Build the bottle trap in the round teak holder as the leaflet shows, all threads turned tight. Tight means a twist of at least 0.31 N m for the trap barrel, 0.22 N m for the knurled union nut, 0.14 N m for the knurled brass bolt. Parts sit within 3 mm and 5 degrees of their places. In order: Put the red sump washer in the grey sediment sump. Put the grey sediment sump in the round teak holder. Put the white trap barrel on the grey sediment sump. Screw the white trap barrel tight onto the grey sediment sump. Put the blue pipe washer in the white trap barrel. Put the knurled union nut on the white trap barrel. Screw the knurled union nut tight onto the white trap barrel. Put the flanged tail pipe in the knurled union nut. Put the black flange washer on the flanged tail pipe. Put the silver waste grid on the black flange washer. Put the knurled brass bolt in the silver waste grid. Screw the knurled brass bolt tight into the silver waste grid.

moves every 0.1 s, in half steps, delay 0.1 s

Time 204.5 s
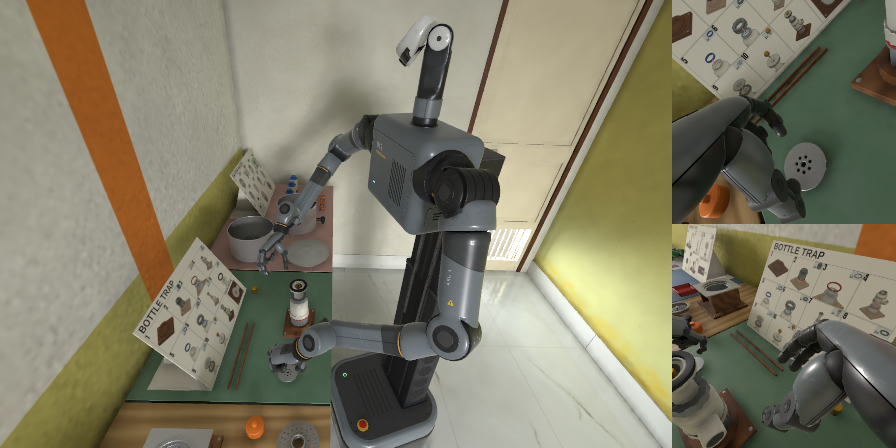C533 R452687463527582450411500453056t517510623i527583624m506583625r487540567e511603554 L470721389499600501598501478034t517489612i527419614m506456575r487460567e567631354

L500526500499498502500
L502524501
L502520501500500500500
hold
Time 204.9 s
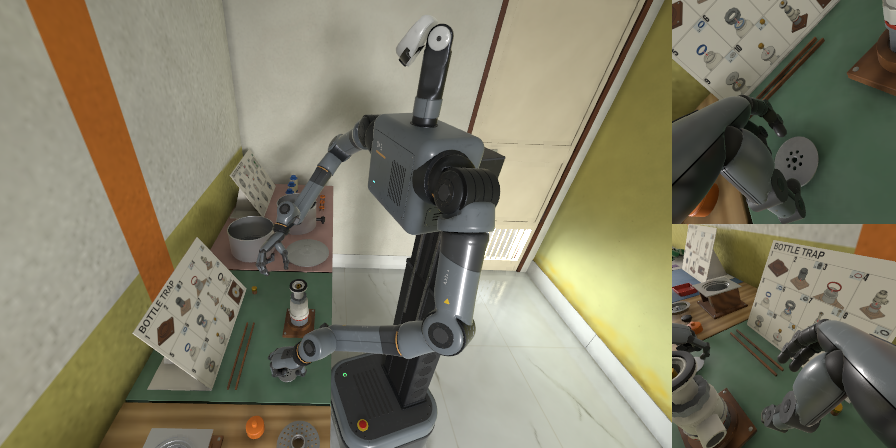C533 R452687463527582450411500453056t517510623i527583624m506583625r487540567e511603554 L470727389499600500598501479034t517489612i527419614m506456575r487460567e566633358

hold
hold
L501502498
L501506498
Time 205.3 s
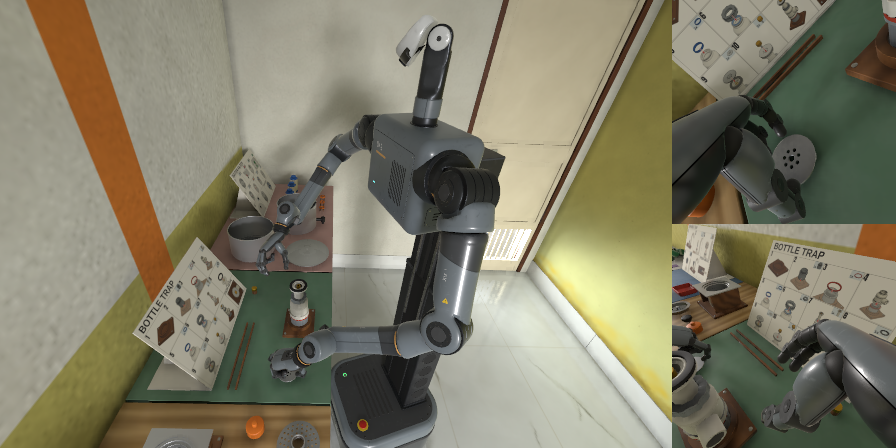C533 R452687463527582450411500453056t517510623i527583624m506583625r487540567e511603554 L470728390499600500598501478034t517489612i527419614m506456575r487460567e566634359

L500510500
L500512500
hold
L500498500
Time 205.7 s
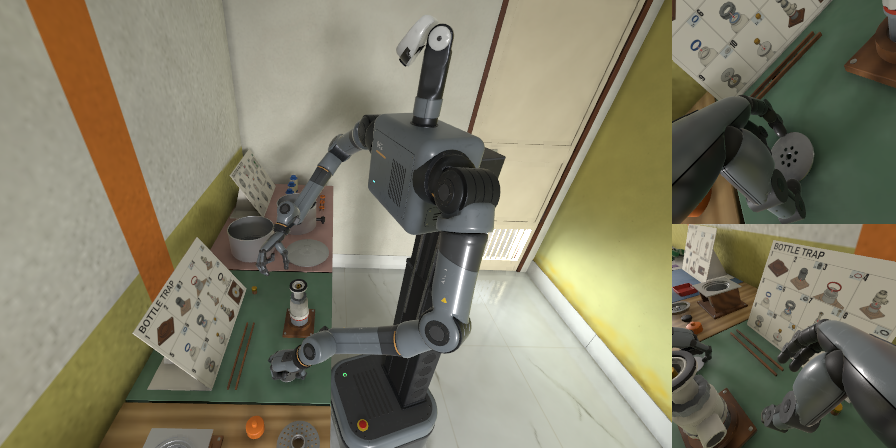C533 R452687463527582450411500453056t517510623i527583624m506583625r487540567e511603554 L470730389499600500598501478035t517489612i527418614m506456575r487460567e565634360

hold
hold
hold
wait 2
L502500501t500495496
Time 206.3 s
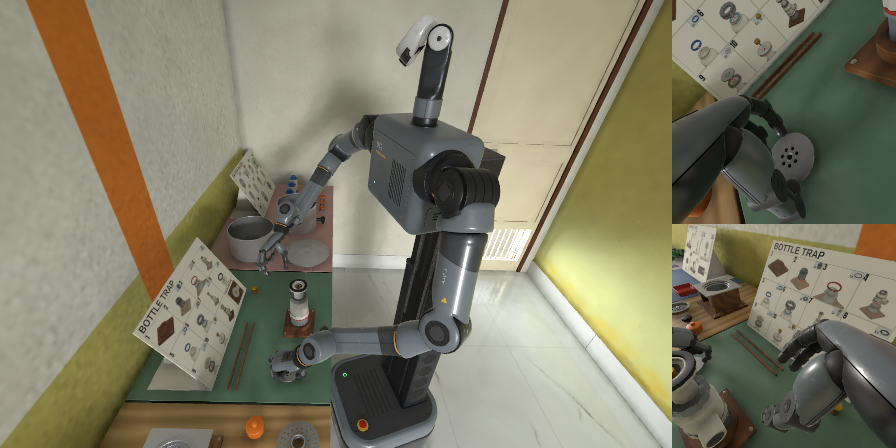C533 R452687463527582449411500453056t517510623i527583624m506583625r487540567e511603554 L470729389499600500598501478035t517489612i527418614m506456575r487460567e565634360

hold
L500502500t500497498
Lt501498502i500505499m500500499r500500499
Lt500497502i499508499m500500497r500500497
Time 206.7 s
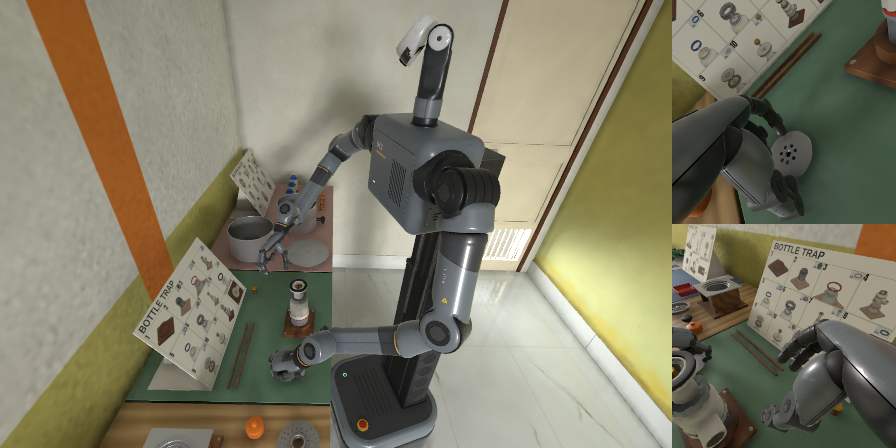C533 R452687463527582450411500453056t517510623i527583624m506583625r487540567e511603554 L470729390499600500598501478032t517485609i527417614m506456575r487460567e565634360

Lt500495500i499509498
Lt501494499m500500497r500500497
Lt501492498m500500497r500500497
Li499509498m500500497r500500497
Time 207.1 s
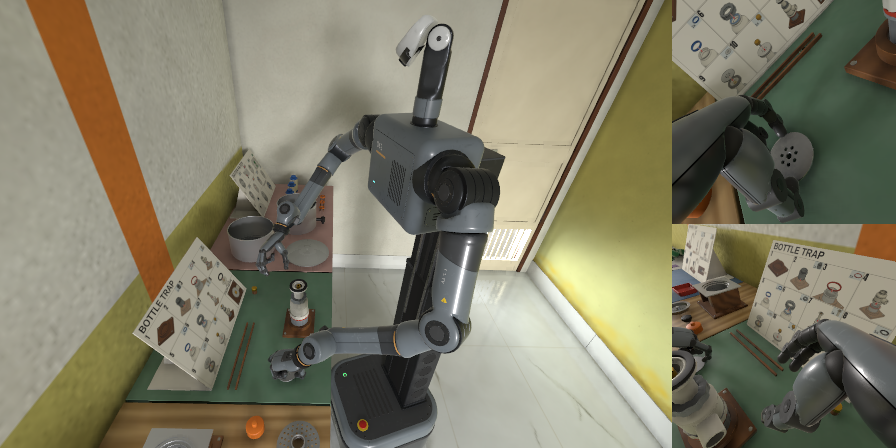C533 R452687463527582450411500453056t517510623i527583624m506583625r487540567e511603554 L469729390499600501598502478032t516487611i527419613m506456571r487460563e565634360

Lt501491499i499510498m500500497r500500497
Lt501490498m500500497r500500497
L500498500t502490498i499511497m500500497r500499498
L501492498t502489498i499512497
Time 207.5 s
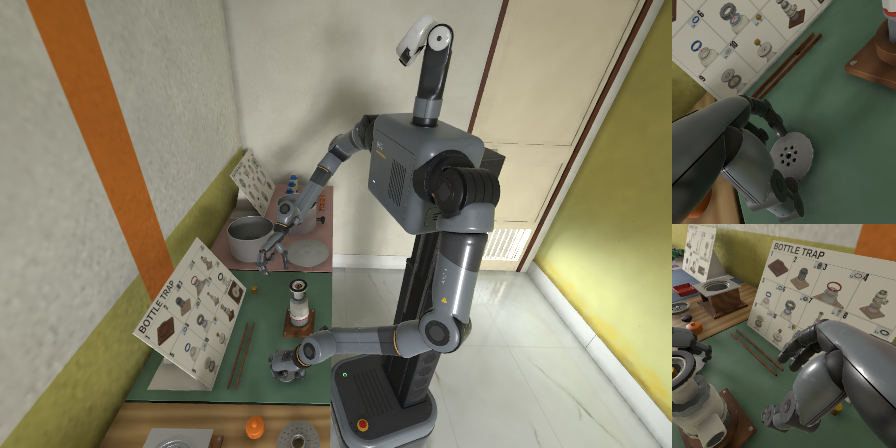C533 R452687463527582449411500453056t517510623i527583624m506583625r487540567e511603554 L470729390499600500598501478032t516486611i527419613m506456567r487460559e565634360

L500484500t502488498i499513497r500499500
L500478500t502487498m500500501
L500468500t502487497i499514496
L500456503500502500500
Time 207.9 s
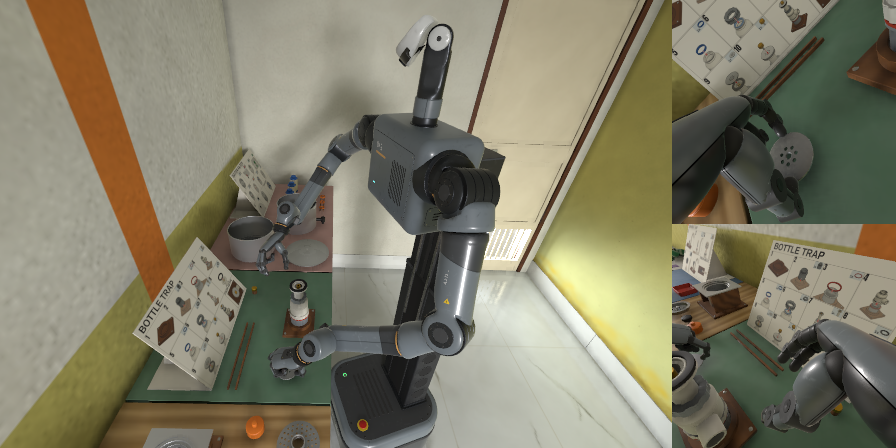C533 R452687463527582450411500453056t517510623i527583624m506583625r487540567e511603554 L470726389499600500598501478032t516486611i527419613m506456566r487459559e566633358

L501444506t503485497i499516496
L499432512500504500500
L500420520501506498500t503484496i499517495m500499499
L502410531501506498500
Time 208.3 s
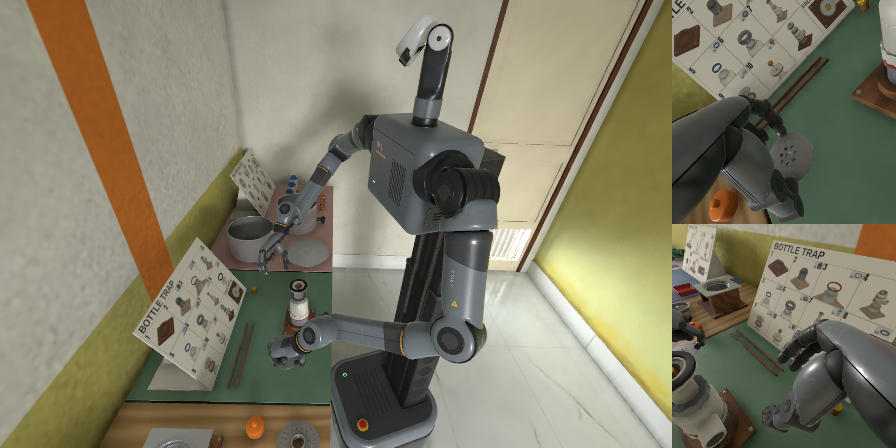C533 R452687463527582450411500453056t517510623i527583624m506583625r487540567e511603554 L470713391499600500597501476032t516486611i527419613m506456567r487458559e569630352

L503404540500506500500t503482496i499518495m500500498r500499499e498476466
L503404550500508500500i498519495
L504408558500510500500
L505412566500510500500t503480495i498521493r500500499
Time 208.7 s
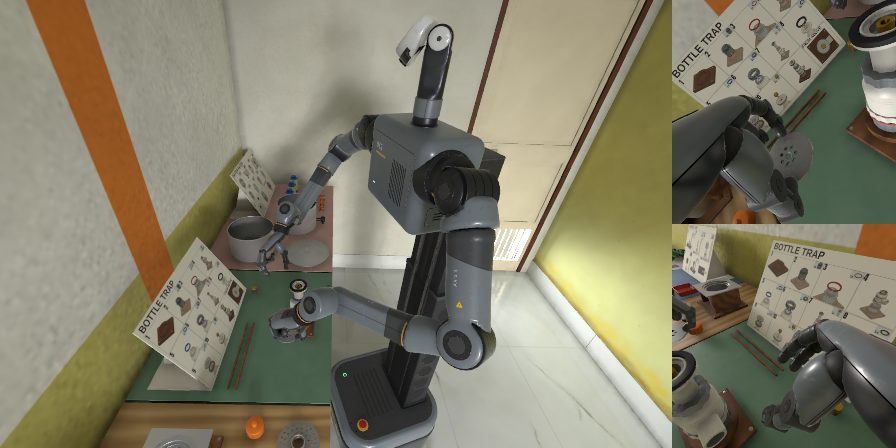C533 R452687463527582449411500453056t517510623i527583624m506583625r487540567e511603554 L471692401498600501596502471032t516486611i527419614m506456565r487458558e568625345

L506418572501510498500
L506424579501512498500
L506434582500512500500t504479495i498522493m500499499
L507448580500512500500
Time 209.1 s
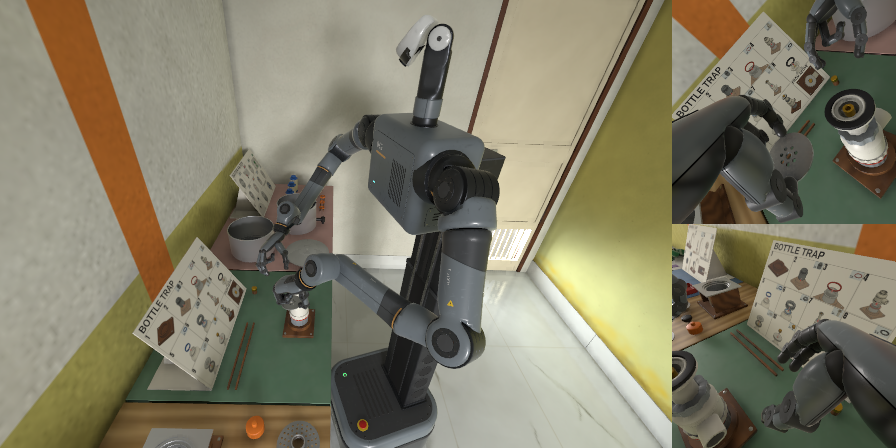C533 R452687463527582450411500453056t517510623i527583624m506583625r487540567e511603554 L473675417499600501593502463032t515486611i527419614m506456565r487458557e564625345

L509464579498512499500
L507482575500510500500e462514531
L506504562500510500500
L506526542
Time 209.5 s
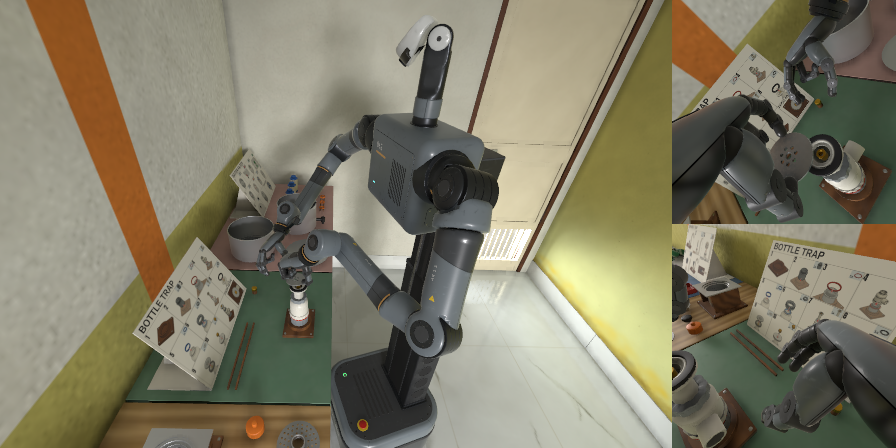C533 R452687463527582450411500453056t517510623i527583624m506583625r487540567e511603554 L475669433499600500590501456033t515486611i527419614m506455564r487458557e556629352

L505538524501504498500
L503538510
L500528503
L500514500502500501500
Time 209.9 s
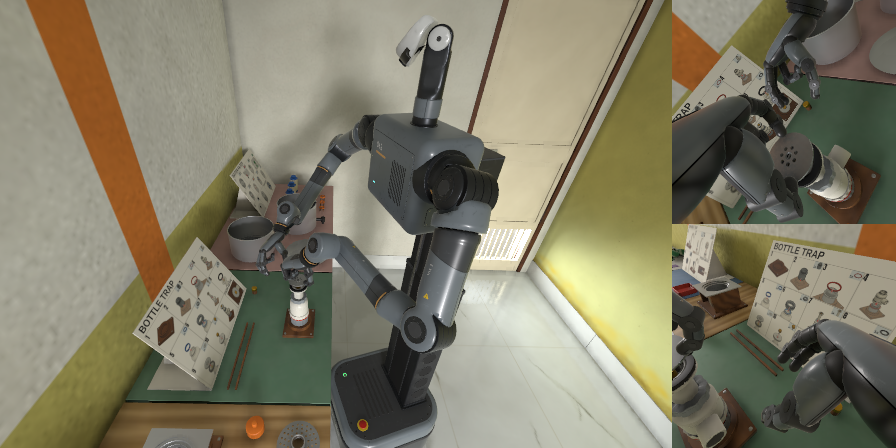C533 R452687463527582450411500453056t517510623i527583624m506583625r487540567e511603554 L475676438500600501588500453033t515486611i527419614m506455564r487458557e554631356

hold
hold
L501500498
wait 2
L500502500
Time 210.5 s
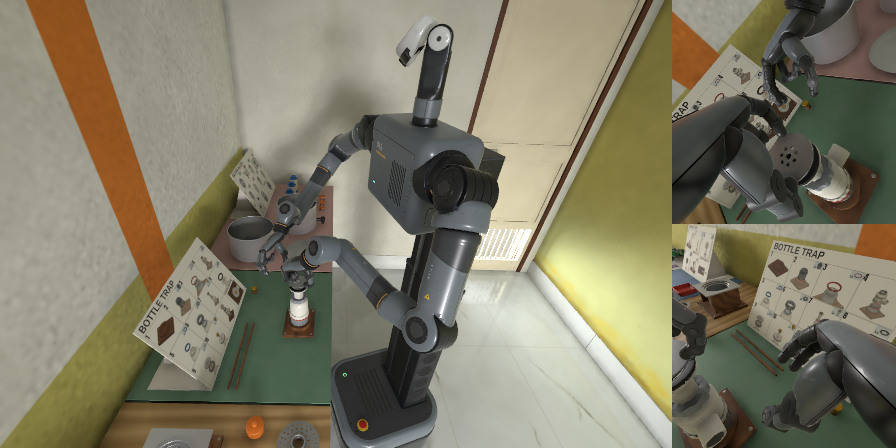C533 R452687463527582450411500453056t517510623i527583624m506583625r487540567e511603554 L475677438499600501588501453033t515486611i527419614m506455564r487458557e555631356

L500506500503500500500
L502508501
L502508501503500500500t505479494m500500499r500499499
L502508501
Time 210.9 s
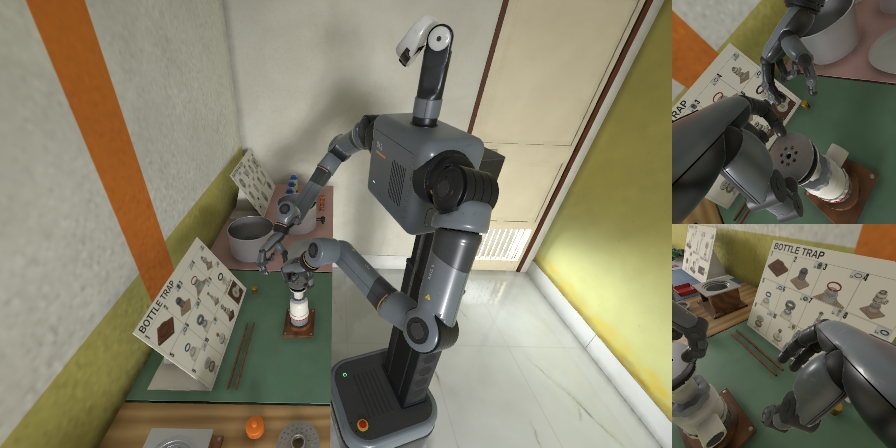C533 R452687463527582450411500453056t517510623i527583624m506583625r487540567e511603554 L475679438499600503588502453033t516486611i527419614m506455564r487458557e556631356

L500510500
L500510500
L500508500
hold
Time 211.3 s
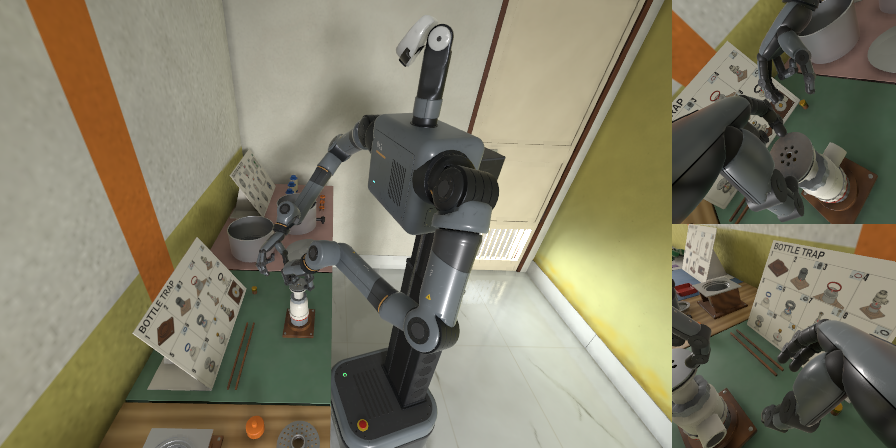C533 R452687463527582450411500453056t517510623i527583624m506583625r487540567e511603554 L475681438499600503588502453032t516486611i527419614m506455563r486457556e556631357

L500500500
hold
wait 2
L501500498
hold
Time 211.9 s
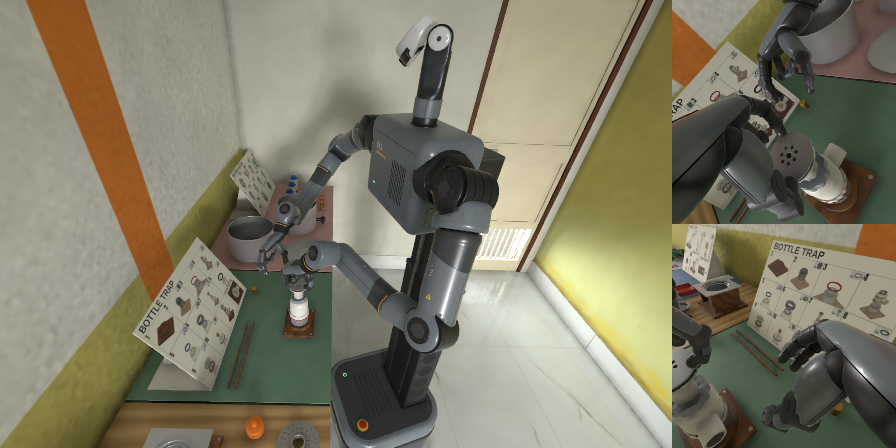C533 R452687463527582450411500453056t517510623i527583624m506583625r487540567e511603554 L475681438499600503588502453032t516486611i527419614m506455563r486457556e556631357

hold
L500500500
hold
Lt503487497i499514496
Lt501498500i500503500
L500498500t500501501i500499501
L500494500t500502503i500498503
L500492500t499503504i500497504
L500492500t500504505m500501503r500501503
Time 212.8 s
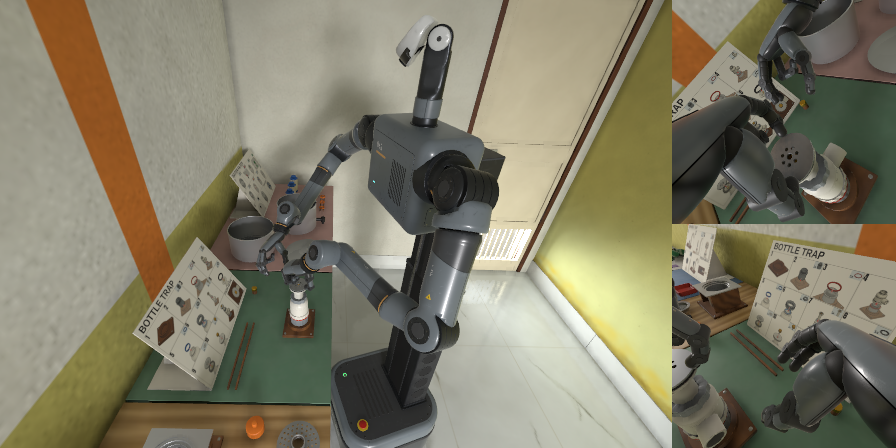C533 R452687463527582450411500453056t517510623i527583624m506583625r487540567e511603554 L475680438500600503588502453034t517487612i527418615m506455563r486457556e556631357

L500492500m500502507r500502506
Lt501503502m500501508r500503506
Lm500500507r500502506
Lm500499505r500501505
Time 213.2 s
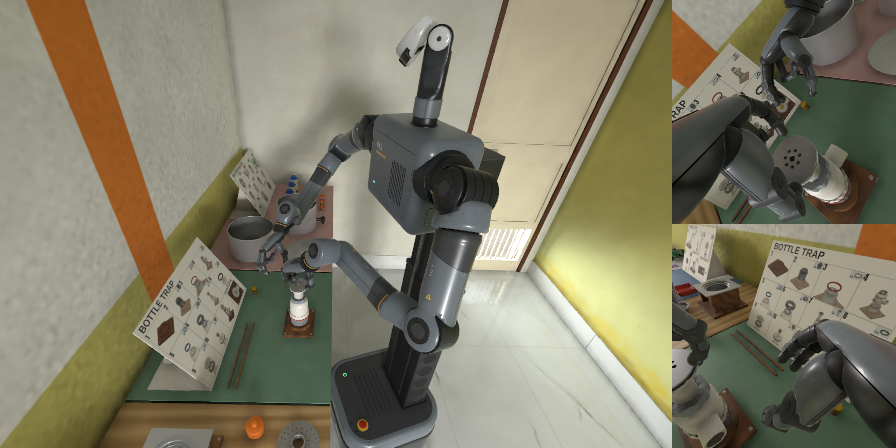C533 R452687463527582450411500453056t517510623i527583624m506583625r487540567e511603554 L475679438499600503588502453038t516491617i527416618m506457569r487459562e556631356

hold
R497500500502494501500t500505500i500495500m500496500 L500490500m500500502
R490504503508482506500t500506500m500495500 L500464500
R481510506514468511500i500495500m500495500 L496450495508498496500
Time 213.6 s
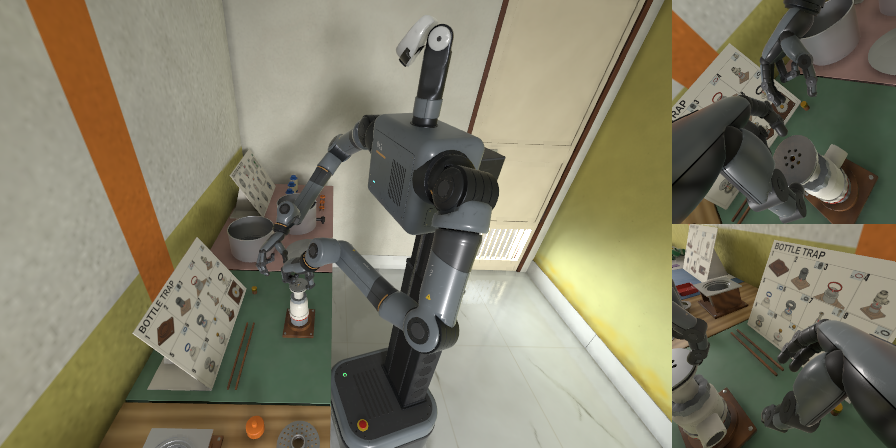C533 R452687463527582450412500452055t517511623i527582624m506582625r487540567e510603554 L475678438499600503588502453040t517492617i527416618m506456574r487460566e556631356

R467518510521454516500t500504500i500495500m500495500 L490460483529494482500
R456526515523444520500t500504500i500495500m500495500 L486478469547490468500
R446532519521438526500m500496500 L481494458559488461500
R443540523518436529500t500499500i500500501m500499500 L479508452566486459500
